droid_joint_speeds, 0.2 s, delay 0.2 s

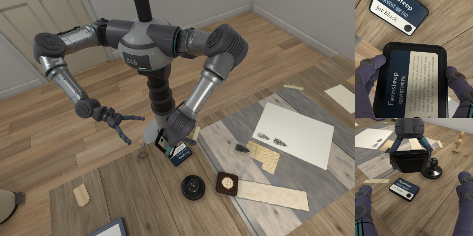R joints 111 14 47 92 55 -28 -49, 361 92 188, 4 95 -32, 100 -1 10, 83, tips 0 -50 96, 8 49 97, -8 49 97. L joints 133 39 22 98 143 46 14, 360 211 127, 4 -28 -96, 100 -2 4, 62, tips 0 38 96, 8 -33 97, -8 -37 97. Torso joints 275. Camera 573 353 685, -50 -23 -84, -32 95 -7

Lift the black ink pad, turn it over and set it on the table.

[-0.01, -0.03, 0.00, -0.03, 0.00, 0.00, 0.01, 0.00, 0.000, 0.000, 0.000, 0.000, 0.000, 0.000, 0.000, 0.000, 0.000, -0.01, -0.01, 0.02, -0.02, 0.03, 0.00, 0.02, 0.44, 0.000, 0.000, 0.000, 0.000, 0.000, 0.000, 0.000, 0.000, 0.000, -0.001]
